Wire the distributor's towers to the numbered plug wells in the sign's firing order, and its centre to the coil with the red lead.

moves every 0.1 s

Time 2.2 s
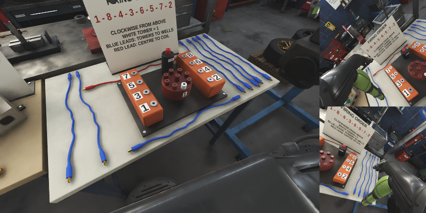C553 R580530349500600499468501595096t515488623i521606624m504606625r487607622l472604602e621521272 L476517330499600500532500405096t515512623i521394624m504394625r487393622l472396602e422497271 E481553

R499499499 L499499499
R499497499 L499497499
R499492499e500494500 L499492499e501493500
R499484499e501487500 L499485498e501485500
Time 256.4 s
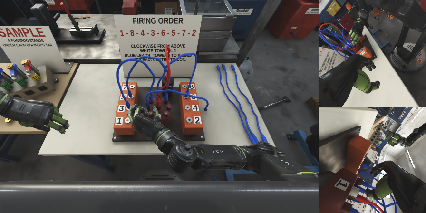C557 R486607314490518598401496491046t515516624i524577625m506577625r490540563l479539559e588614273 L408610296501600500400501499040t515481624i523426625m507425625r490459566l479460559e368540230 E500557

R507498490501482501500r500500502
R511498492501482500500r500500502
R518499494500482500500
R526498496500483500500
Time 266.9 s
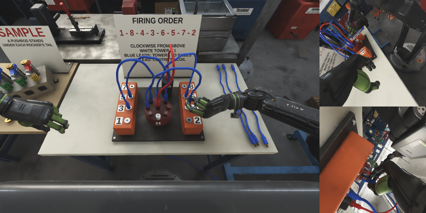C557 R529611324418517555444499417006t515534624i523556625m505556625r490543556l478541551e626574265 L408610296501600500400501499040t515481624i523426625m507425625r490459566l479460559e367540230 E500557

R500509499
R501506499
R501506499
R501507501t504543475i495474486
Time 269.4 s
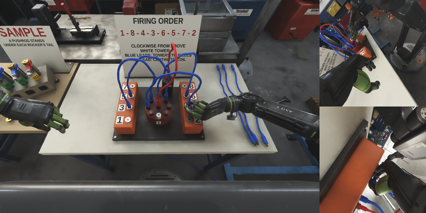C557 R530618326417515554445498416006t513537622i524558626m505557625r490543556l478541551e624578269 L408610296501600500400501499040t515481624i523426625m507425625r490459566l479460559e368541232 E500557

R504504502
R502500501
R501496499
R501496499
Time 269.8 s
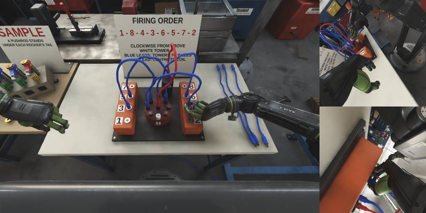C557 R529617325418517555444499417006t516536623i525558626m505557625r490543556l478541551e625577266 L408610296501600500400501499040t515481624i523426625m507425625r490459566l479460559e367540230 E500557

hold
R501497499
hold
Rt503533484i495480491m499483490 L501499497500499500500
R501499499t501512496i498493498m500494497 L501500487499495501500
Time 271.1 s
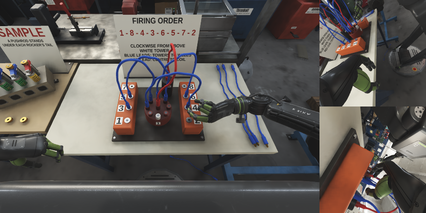C557 R535613320421524556441496419041t515518624i524576625m506575625r490541561l478540555e628572262 L407620269498599485412491454040t515481624i523426625m507425625r490459566l479460559e375521214 E500557

R528485476488506493500t500501500 L497518479494483502500e503493497
R528488476487507492500r500500502 L496519481495483503500e502496500
R525491479486507492500r500500502l500500502 L495520483495483503500
R523493482485508492500r500500502 L494522485495483503500
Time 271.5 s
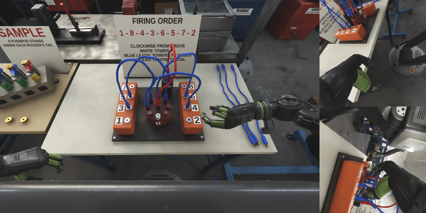C557 R547610311432545557432489428040t515519624i524575626m506575625r490541564l478540558e633558249 L405629261499597477427483434040t515481624i523426625m507425625r490459566l479460559e376519215 E500557

R521494485486508492500r500500502l500500502 L494523488495483503500
R519495487486508492500 L494524489495484504500
R518496489486509492500r500499501 L493525490495484504500
R518498491486509492500r500499501 L493525492496483504500
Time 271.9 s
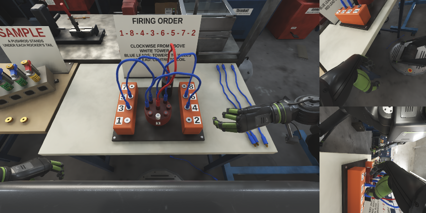C557 R556609305446565554421484440040t515519624i524575626m506575625r490540565l478540559e635549239 L402640256501595470447475419040t515481624i523426625m507425625r490459566l479460559e374520222 E500557

R518498493486509492500l501499501 L493526493497483504500
R518499495486510492500 L493528495497483505500
R517499496486510492500 L494528496497483505500
R518499498486510493500 L494529496498483505500
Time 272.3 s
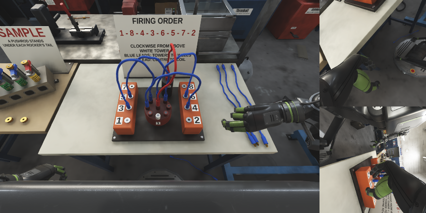C557 R565609303463581545412484456040t515519624i524575626m506575625r490540566l479539560e634544234 L400652253503594466471468410040t515481624i523426625m507425625r490459566l479460559e370527236 E500557

R519499499487511493500 L493530497499483505500
R520500500487511493500 L494530497499483506500
R520499500486511493500 L494530498500483506500
R520499500486510494500 L495530498500483505500
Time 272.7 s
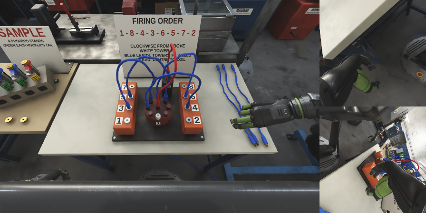C557 R574609302479592532404487475040t515519624i524575626m506575625r490540566l479539560e634542232 L397666253504594466499466406040t515481624i523426625m507425625r490459566l479460559e367540239 E500557

R521500501486510494500 L496531499500483505500
R520500500486509493500 L496531500501484506500
R520501499485509493500 L497530500502483506500
R518504499486508494500 L497530500503483505500
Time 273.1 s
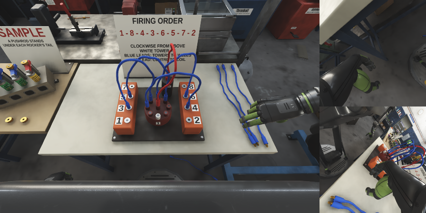C557 R583610301491599513401493490040t515519624i524575626m506575625r490540566l479539560e634542233 L396680252506595469526468409040t515481624i523426625m507425625r490459566l479460559e366556237 E500557

R515506498488507494500 L498531500503483505500
R510510498490505494500 L498530500503484505500
R506512499492503495500 L499529500504484505500
R503508499 L499529500504483505500
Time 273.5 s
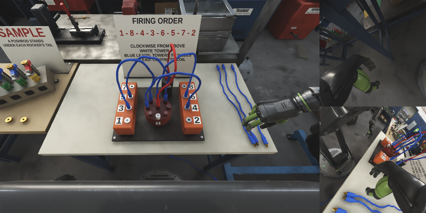C557 R588615300500600500400500497040t515519624i524575626m506575625r490540566l479539560e634545237 L395693252506597475550476417040t515481624i523426625m507425625r490459566l479460559e369572235 E500557

R501502500499501499500 L500529501504483505500
L500529501505483505500
L500529500505483504500
L500528500505483504500
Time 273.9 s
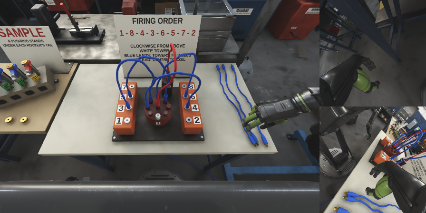C557 R588615300500600500400500498040t515519624i524575626m506575625r490540566l479539560e634545237 L394706253505599484571485432040t515481624i523426625m507425625r490459566l479460559e375587232 E500557

L501527500505484504500
L501526501506484504500
L501525502506484504500
L502523502505485503500
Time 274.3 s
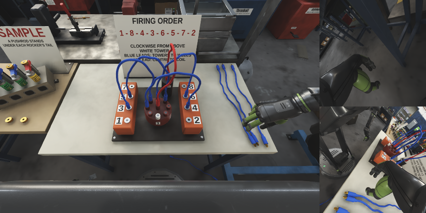C557 R588615300500600500400500498040t515519624i524575626m506575625r490540566l479539560e634545237 L395718254502600493587494450040t515481624i523426625m507425625r490459566l479460559e384600229 E500557

L501520502505486503500
L500515503505489503500
L501511503504491502500
L500506502502495501500
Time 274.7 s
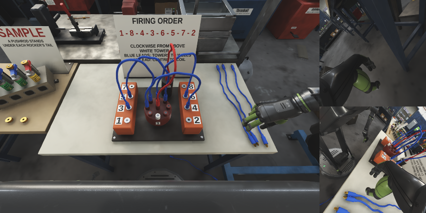C557 R588615300500600500400500498040t515519624i524575626m506575625r490540566l479539560e634545237 L395725255500600500593500464040t515481624i523426625m507425625r490459566l479460559e392608228 E500557

hold
hold
hold
L500500500
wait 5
R499499501
hold
hold
R499500500
hold
hold
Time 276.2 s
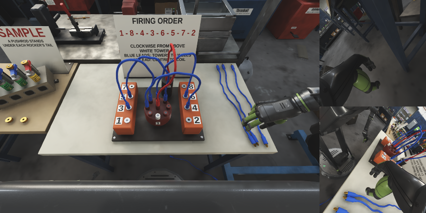C557 R588615300500600500400500498040t515519624i524575626m506575625r490540566l479539560e634545237 L395725255499600500593500464040t515481624i523426625m507425625r490459566l479460559e393609228 E500557

Le503501490
Le508502480
Le511503475
Le513504475
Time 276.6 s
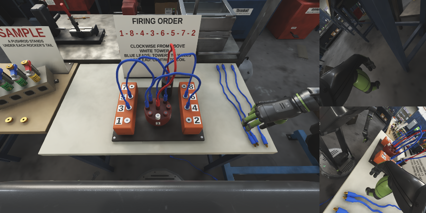C557 R588615300500600500400500498040t515519624i524575626m506575625r490540566l479539560e634545237 L395725255500600500593500464040t515481624i523426625m507425625r490459566l479460559e396610221 E500557

Le515505476
Le518505476
Le520505477
Le523506478
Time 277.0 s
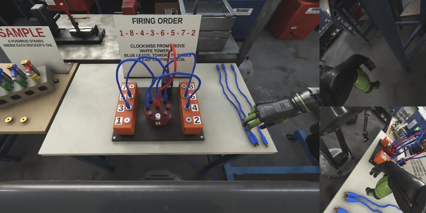C557 R587615300500600500400500498040t515519624i524575626m506575625r490540566l479539560e634545237 L395725255500600499593500464040t515481624i523426625m507425625r490459566l479460559e403612211 E500557

Le525506480
Le527506482
Le529507484
Le531507487
